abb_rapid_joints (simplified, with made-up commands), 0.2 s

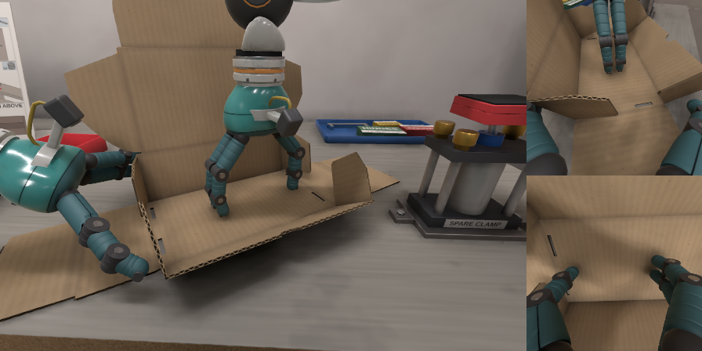R joints 100 56 -92 100 91 -69 -32, 484 -149 18, 0 1 -100, -13 99 1, 103, tips 0 -60 145, 12 59 146, -12 60 147. L joints 76 51 -75 91 134 -36 11, 480 -16 29, -5 -86 -51, -99 10 -7, 126, tips 0 102 126, 12 -104 127, -12 -102 129. Torso joints 448. Base. Head -22 27. Camera 189 -35 200, 83 -34 -45, -38 -92 0
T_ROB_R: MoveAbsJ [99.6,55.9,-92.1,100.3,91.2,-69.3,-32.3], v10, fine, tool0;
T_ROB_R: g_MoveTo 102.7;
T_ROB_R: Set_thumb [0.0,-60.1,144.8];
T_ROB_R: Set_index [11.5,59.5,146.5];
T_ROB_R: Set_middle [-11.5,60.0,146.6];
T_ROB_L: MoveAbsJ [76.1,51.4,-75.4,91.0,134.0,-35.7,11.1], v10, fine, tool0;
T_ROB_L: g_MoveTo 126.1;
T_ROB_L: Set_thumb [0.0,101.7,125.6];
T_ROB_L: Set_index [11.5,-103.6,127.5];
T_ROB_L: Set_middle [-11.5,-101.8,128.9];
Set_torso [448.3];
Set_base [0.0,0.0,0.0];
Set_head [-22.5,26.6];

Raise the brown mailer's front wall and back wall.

T_ROB_R: MoveAbsJ [98.9,55.4,-92.7,99.8,90.6,-68.8,-32.3], v40, fine, tool0;
T_ROB_R: g_MoveTo 88.2;
T_ROB_R: Set_thumb [0.0,-52.7,145.9];
T_ROB_R: Set_index [11.5,54.8,147.4];
T_ROB_R: Set_middle [-11.5,55.3,147.7];
T_ROB_L: MoveAbsJ [76.8,53.3,-80.2,99.4,128.4,-21.6,18.1], v200, fine, tool0;
T_ROB_L: Set_thumb [0.0,101.4,126.2];
T_ROB_L: Set_index [11.5,-101.9,128.3];
T_ROB_L: Set_middle [-11.5,-102.7,128.2];
Set_torso [447.3];
Set_base [-0.1,-0.1,0.0];
